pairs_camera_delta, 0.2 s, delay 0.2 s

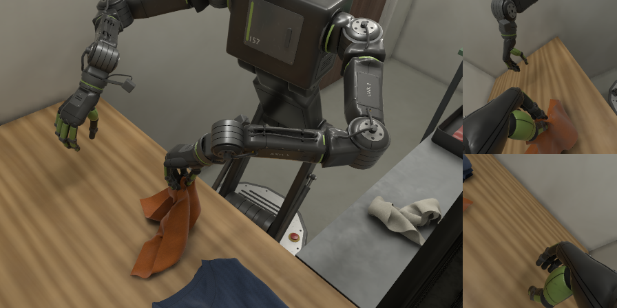R -383 -36 1204, -11 73 68, -56 52 -65, 40, tips 15 19 124, 21 74 126, 4 75 125, -12 75 121, -28 77 109. L -110 62 1108, -11 74 67, 85 41 -32, 0, tips 15 -39 125, 22 -51 126, 7 -51 126, -13 -47 122, -28 -49 109. Base. Camera 964, 11 -73 -67

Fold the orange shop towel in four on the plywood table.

R: position x=+0 y=+0 z=+0 | L: position x=+32 y=+8 z=-10 rotation rx=+1.2 ry=-7.9 rz=-7.3 thumb thumb_x=+4 thumb_y=-36 thumb_z=-19 index index_x=-3 index_y=+21 index_z=-10 middle middle_x=-1 middle_y=+12 middle_z=-6 ring ring_x=+0 ring_y=+0 ring_z=+0 little little_x=+0 little_y=+0 little_z=+0
